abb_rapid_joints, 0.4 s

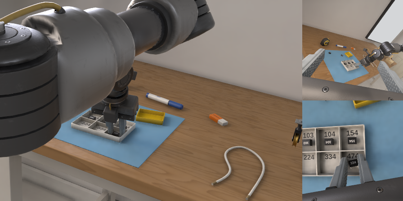R joints 96 11 -124 80 -47 -9 -29, 660 -118 21, 38 6 -92, 17 -99 0, 21. L joints 13 46 24 125 -62 8 -89, 508 321 288, 67 -74 -7, -69 -66 31, 110. Torso joints 746. Camera -209 -501 536, 87 29 -41, 36 -92 11
T_ROB_R: MoveAbsJ [96.1,11.3,-124.0,80.4,-47.5,-8.7,-28.9], vmax, fine, tool0;
T_ROB_R: g_MoveTo 21.3;
T_ROB_L: MoveAbsJ [12.7,45.7,24.5,124.8,-61.9,7.7,-88.8], vmax, fine, tool0;
T_ROB_L: g_MoveTo 110.0;
Set_torso [745.7];

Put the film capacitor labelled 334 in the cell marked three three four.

T_ROB_R: MoveAbsJ [95.9,11.3,-124.1,80.4,-47.4,-8.8,-28.9], vmax, fine, tool0;
T_ROB_R: g_MoveTo 14.3;
